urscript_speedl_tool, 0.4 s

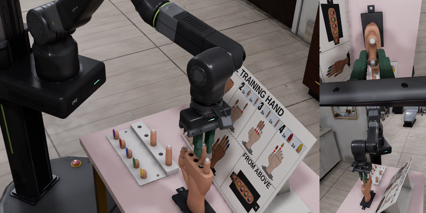R 105 795 900, -1 100 0, -88 0 -47, 18. Camera 1018, 0 60 80, 100 0 0

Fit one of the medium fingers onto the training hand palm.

speedl(in_tool([0.000, 0.001, 0.039, 0.00, 0.00, 0.00]), a=5)
rq_move(254)
